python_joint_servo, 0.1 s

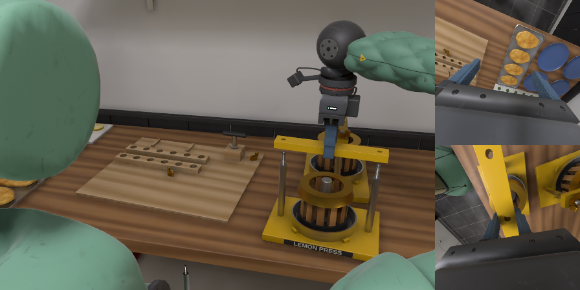R joints 124 66 -110 120 -72 94 -27, 630 -354 204, 0 0 -100, 98 -20 0, 32. L joints 117 61 -92 105 108 -107 47, 697 376 317, 0 0 -100, 0 100 0, 110. Torso joints 550. Camera -158 -247 582, 89 14 -43, 15 -99 -2
right.servo_j([2.170, 1.153, -1.911, 2.086, -1.265, 1.634, -0.463])
right.gripper.move(0.032)
left.servo_j([2.038, 1.060, -1.605, 1.829, 1.892, -1.865, 0.812])
left.gripper.move(0.110)
torso.move(0.550)

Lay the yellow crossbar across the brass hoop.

right.servo_j([2.168, 1.157, -1.911, 2.088, -1.268, 1.633, -0.464])
right.gripper.move(0.000)
